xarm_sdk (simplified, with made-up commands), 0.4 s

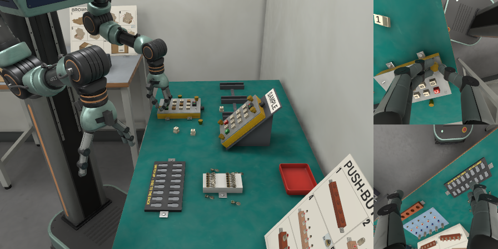R 476 -204 202, 0 0 -100, 0 100 0, 126, tips 0 -75 146, 12 74 147, -12 74 147. L 235 251 54, 0 0 -100, -98 -22 0, 8, tips 0 13 145, 12 -11 146, -12 -12 147. Base. Camera 1030 -571 679, -53 66 -54, 80 61 -4
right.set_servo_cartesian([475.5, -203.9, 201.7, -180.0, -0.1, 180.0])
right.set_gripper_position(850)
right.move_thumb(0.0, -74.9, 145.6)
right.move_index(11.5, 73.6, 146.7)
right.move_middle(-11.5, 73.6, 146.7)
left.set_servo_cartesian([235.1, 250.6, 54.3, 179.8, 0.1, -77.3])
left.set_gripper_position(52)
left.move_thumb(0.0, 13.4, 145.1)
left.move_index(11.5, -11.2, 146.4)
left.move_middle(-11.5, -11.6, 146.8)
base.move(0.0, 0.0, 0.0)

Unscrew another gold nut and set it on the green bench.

right.set_servo_cartesian([475.5, -204.0, 201.7, -180.0, -0.1, 180.0])
left.set_servo_cartesian([236.3, 248.8, 54.7, 180.0, 0.0, -23.4])
left.set_gripper_position(0)
left.move_thumb(0.0, 5.0, 141.8)
left.move_index(11.5, -6.9, 144.5)
left.move_middle(-11.5, -5.3, 144.1)
base.move(-0.2, 0.0, 0.0)
